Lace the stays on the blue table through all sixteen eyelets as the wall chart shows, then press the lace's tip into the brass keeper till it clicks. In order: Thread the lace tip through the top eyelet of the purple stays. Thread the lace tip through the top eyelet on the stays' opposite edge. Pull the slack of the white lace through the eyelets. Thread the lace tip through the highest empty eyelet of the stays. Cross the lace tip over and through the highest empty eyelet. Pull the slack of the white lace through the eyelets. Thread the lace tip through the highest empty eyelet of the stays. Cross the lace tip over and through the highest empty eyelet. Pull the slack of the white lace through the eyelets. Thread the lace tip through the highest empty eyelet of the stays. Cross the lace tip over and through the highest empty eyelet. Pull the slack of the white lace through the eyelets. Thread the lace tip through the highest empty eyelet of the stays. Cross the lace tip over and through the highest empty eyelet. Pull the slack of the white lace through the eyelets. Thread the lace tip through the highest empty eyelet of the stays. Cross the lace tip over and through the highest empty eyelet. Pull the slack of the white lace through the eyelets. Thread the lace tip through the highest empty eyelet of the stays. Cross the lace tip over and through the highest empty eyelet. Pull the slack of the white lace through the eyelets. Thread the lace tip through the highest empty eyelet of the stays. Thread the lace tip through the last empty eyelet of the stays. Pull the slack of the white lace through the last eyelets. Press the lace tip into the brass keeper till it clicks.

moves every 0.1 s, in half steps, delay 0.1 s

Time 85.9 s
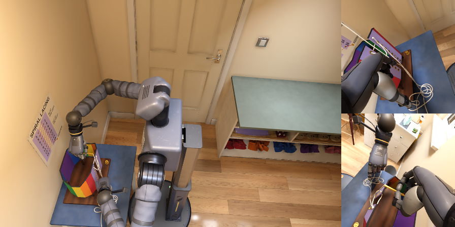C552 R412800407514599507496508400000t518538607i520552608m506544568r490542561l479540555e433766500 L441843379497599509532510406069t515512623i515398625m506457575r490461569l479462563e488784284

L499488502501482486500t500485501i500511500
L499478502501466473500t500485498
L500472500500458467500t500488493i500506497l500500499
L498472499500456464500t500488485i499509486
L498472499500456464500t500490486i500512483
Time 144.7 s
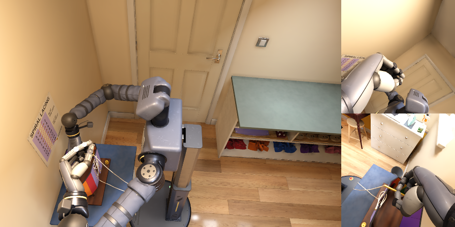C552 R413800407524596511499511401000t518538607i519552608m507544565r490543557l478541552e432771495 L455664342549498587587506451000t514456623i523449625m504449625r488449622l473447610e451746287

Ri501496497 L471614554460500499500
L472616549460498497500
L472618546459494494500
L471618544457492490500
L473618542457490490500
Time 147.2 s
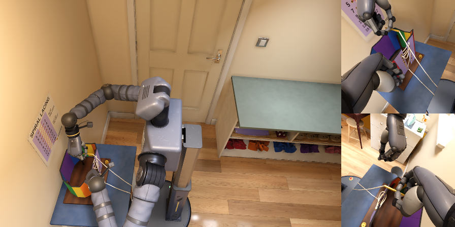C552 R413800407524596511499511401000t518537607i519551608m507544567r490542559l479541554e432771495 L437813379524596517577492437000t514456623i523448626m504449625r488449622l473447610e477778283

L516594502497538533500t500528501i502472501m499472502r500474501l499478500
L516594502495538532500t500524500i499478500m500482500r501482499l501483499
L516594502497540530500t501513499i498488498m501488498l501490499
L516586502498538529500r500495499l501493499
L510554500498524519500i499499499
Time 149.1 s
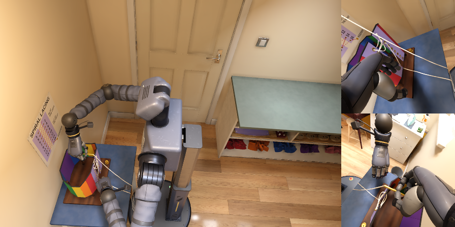C552 R413800407524596511499511401000t518537607i519551608m507544567r490542559l479541554e432771494 L441842379496600509543510410051t515486625i521421626m504420625r487420621l472418609e488782283

Lt500518500i496481500m501531474r501530482l504524495
Lt500521499i495481499m502530458r502536462l506538478
Lt500517497i496486497m502517466r502524452l505535458
Lt500509498i498493498m501505479r501509470l502516461
Lm500501491r501501489l500503476
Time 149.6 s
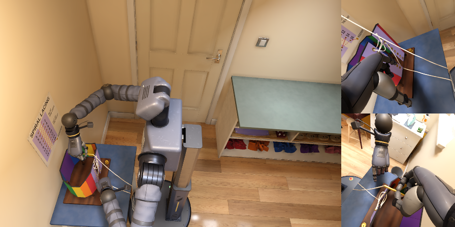C552 R413800407524596511499511401000t518537607i519551608m507544567r490542559l479541554e432771494 L441842379496600509543510410070t515511623i515396624m506456581r490460575l479461576e488782283

Lr501500498
Lt500496501i500502501r500499495l501500496
L499492504501486488500t500488502i500510502
L498484509504470472500t500488501i500511502
L500480510504462465500t500489498i500511500
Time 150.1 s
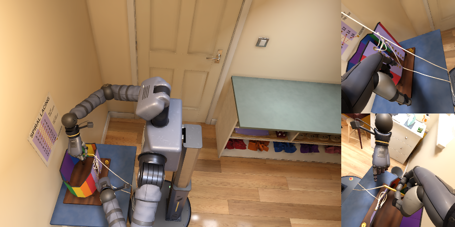C552 R413800406524596511499511401000t518537607i519551608m507544567r490542559l479541554e432771494 L441841379501600510549508413059t515504625i515403626m506457575r490459566l479461560e488783283

L497480510505460464500t500491493
L498480509504460462500t500489487i500502497
L500480510504460462500t501489485i500507487
L500480510504458462500t502488489i501511482
L498480509504458462500t501488494i501510485
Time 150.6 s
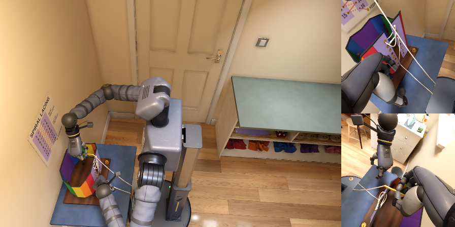C552 R413800406524596511499511401000t518537607i519551608m507544567r490542559l479541554e432771494 L442836382529594520577489437033t516485610i515418618m506457575r490459566l479461559e486788287

L499480507504460462500t501489498i501509494
L501482508504460465500t501489499i501510499
L501482508504460465500t501494500i502512500
L501482508504460462500i500505500
L502482507504460462500t500498500i500505500
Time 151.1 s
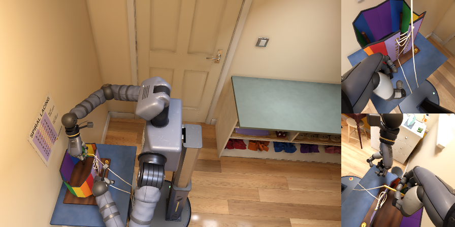C552 R413800407524596511499511401000t518537607i519551608m507544567r490542559l479541554e432771494 L443830385548579538587462468009t518470607i518434608m506457574r490459566l479461559e484793290

L502482507504460462500t499506499i500502499
L502482507504460462500t499504500i500502500
L501482508505460464500t500501500i500501500
L504482508505460464500t501497499i501503499m500499499r500500499l500499499
L505484506504460462500t500496500i500502500m500499500r500501500l500499500
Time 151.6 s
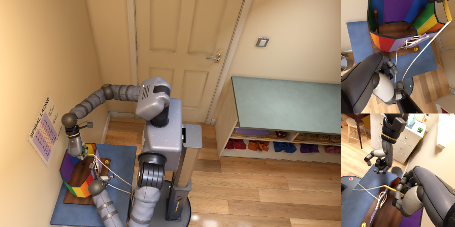C552 R413800407524596511499511401000t518537607i519551608m507544567r490542559l479541554e432771494 L443825388554559561576435497010t517472606i518437608m506457574r490459566l479461559e483795293

L504482508504460462500t500499499i500502499
L505482509504460462500t500500501i500500501r500500501l500500501
L507482508504460465500t501500500i500501500
L507482508504460465500t500497499i500503499m500500498r500499498l500500499
L503482510507460465500t500498500i500499500m500501500r500500499l501500500
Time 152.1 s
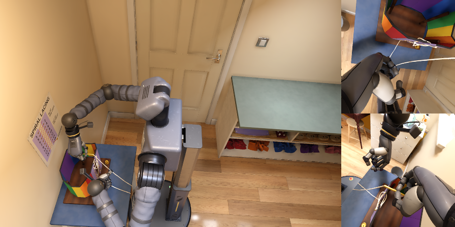C552 R413800407524596511499511401000t518537607i519551608m507544567r490542559l479541554e432771494 L444819391543540581546413518007t518470606i518439608m506456574r490460566l478461560e484798295

L497482510513462467500i500499500m500500501
L487480513522464474500r500500501
L478480516529464482500
L469480517537466488500
L465480519542466492500
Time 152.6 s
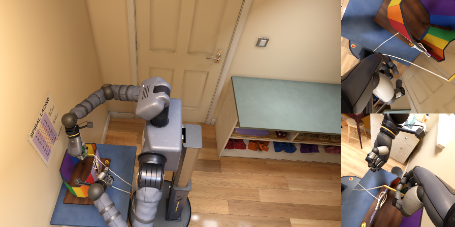C552 R413800407524596511499511401000t518537607i519551608m507544567r490542559l479541554e432771494 L440813395520514597518402511006t518468606i518438608m506456574r490460566l479461560e490801296

L461482521543466493500
L463482522543464493500
L462480523542464495500
L462480523542466495500
L462480523543466493500
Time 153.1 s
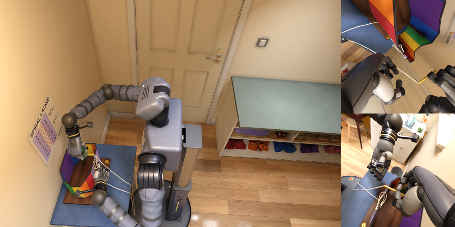C552 R413800406524596511499511401000t518537607i519551608m507544567r490542559l479541554e432771494 L429806401488475596514404477006t518468606i518438608m506456574r490460566l479461560e504808304

L464480523541466493500
L475486516526476495500
L491496505512490497500
L500500500503498500500
hold
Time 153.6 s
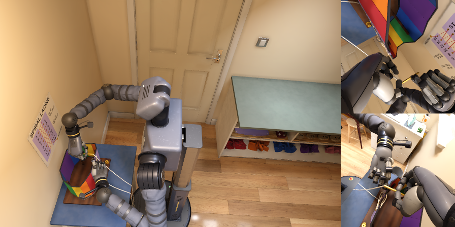C552 R413800407524596511499511401000t518537607i519551608m507544567r490542559l479541554e432771494 L422802404469454583516411457006t518468606i518438608m506456574r490460566l479461560e512815317

hold
hold
hold
L500498503
L500498503
